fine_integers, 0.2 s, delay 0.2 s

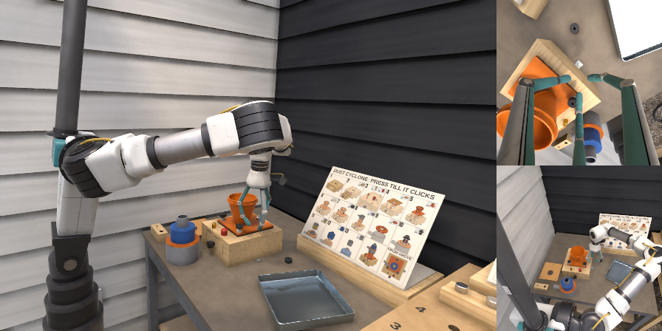R 571 -159 148, 3 6 -100, -96 -27 -5, 39, tips 0 -26 199, 23 13 200, -23 13 199. Base. Camera -25 -962 579, 55 81 -22, 83 -56 4
57053,-15908,14809,-24500,18578,140,3922,0,-2594,19905,2263,1279,19971,-2262,1302,19932,0,0,0

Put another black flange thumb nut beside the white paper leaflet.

53700,-10412,14678,-19822,23290,284,3952,0,-2600,19901,2279,1270,19971,-2286,1324,19939,4,0,3
